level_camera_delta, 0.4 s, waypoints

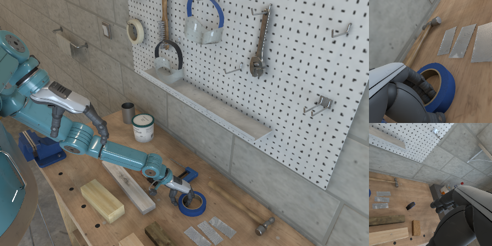R -237 422 559, 0 100 0, 100 0 -9, 96, tips 15 -12 123, 21 106 124, 4 106 125. L -5 960 824, 0 100 0, -100 0 -8, 26, tips 15 -27 124, 21 -68 125, 4 -68 125. Camera 980, 1 57 82, 100 -1 0

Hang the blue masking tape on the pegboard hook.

R500500500 L500500500500500500486t500494500i500509500m500509500
